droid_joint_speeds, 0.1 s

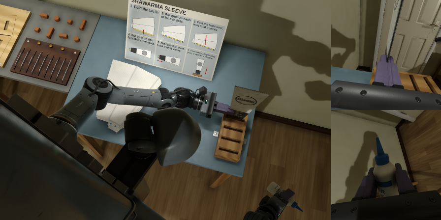R joints -2 74 -58 128 55 -56 -58, 410 -406 915, 78 -32 -54, -61 -14 -78, 39. L joints 50 21 -94 63 18 31 -119, 586 -70 903, 35 -94 -1, -94 -35 0, 2. Torso joints 457. Base. Camera 76 -113 2091, 28 21 -94, 58 -81 0

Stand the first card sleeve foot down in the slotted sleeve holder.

[0.00, 0.02, 0.00, 0.00, -0.01, 0.00, 0.02, 0.99, 0.00, -0.03, 0.00, -0.02, 0.00, -0.01, 0.00, 1.00, 0.000, 0.000, 0.000, 0.00]
